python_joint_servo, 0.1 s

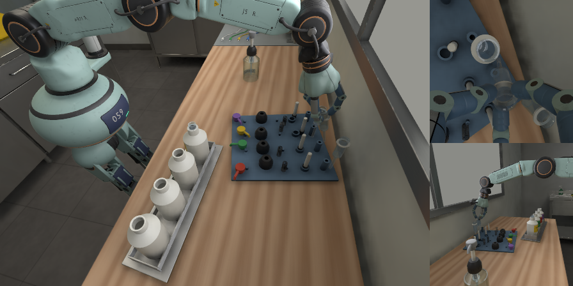R joints 0 72 28 2 56 48, 792 3 155, 33 3 -94, 62 -76 19, 18, tips 0 -13 145, 17 10 146, -16 9 146. Torso joints 319. Base. Camera 642 -504 556, -23 64 -73, 97 23 -10
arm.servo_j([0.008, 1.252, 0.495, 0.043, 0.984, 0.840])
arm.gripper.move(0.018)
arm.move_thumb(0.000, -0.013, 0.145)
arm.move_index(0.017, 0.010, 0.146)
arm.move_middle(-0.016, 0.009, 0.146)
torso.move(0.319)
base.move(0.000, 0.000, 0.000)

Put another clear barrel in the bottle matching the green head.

arm.servo_j([0.012, 1.184, 0.539, 0.045, 1.015, 0.836])
arm.gripper.move(0.004)
arm.move_thumb(0.000, -0.009, 0.143)
arm.move_index(0.006, 0.003, 0.140)
arm.move_middle(-0.005, 0.006, 0.141)
